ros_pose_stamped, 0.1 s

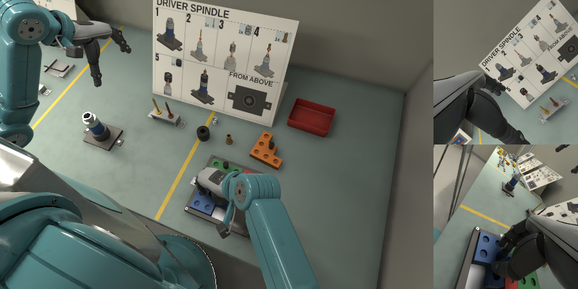R 278 -180 894, -4 7 -100, 38 92 5, 29, tips 15 25 124, 24 69 125, 6 69 125. L 418 126 1114, 0 0 -100, -100 0 0, 96, tips 15 12 123, 21 -106 124, 4 -106 125. Base. Camera 83 -338 1565, 43 27 -86, 41 -91 -8
right_pose: {position: {x: 0.2784, y: -0.1799, z: 0.8940}, orientation: {x: -0.192, y: -0.980, z: -0.031, w: 0.026}}
right_gripper: {position: 0.0287}
right_thumb: {thumb_x: 0.0146, thumb_y: 0.0251, thumb_z: 0.1242}
right_index: {index_x: 0.0239, index_y: 0.0686, index_z: 0.1252}
right_middle: {middle_x: 0.0058, middle_y: 0.0690, middle_z: 0.1248}
left_pose: {position: {x: 0.4175, y: 0.1257, z: 1.1138}, orientation: {x: -0.707, y: 0.707, z: 0.000, w: 0.000}}
left_gripper: {position: 0.0960}
left_thumb: {thumb_x: 0.0152, thumb_y: 0.0120, thumb_z: 0.1231}
left_index: {index_x: 0.0212, index_y: -0.1057, index_z: 0.1242}
left_middle: {middle_x: 0.0041, middle_y: -0.1062, middle_z: 0.1253}
base: {forward: 0.0000, left: 0.0000, turn_left: 0.000}

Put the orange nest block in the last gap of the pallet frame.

right_pose: {position: {x: 0.2785, y: -0.1801, z: 0.8941}, orientation: {x: -0.192, y: -0.980, z: -0.031, w: 0.026}}
right_gripper: {position: 0.0317}
right_thumb: {thumb_x: 0.0149, thumb_y: 0.0232, thumb_z: 0.1241}
right_index: {index_x: 0.0240, index_y: 0.0702, index_z: 0.1258}
right_middle: {middle_x: 0.0058, middle_y: 0.0704, middle_z: 0.1255}
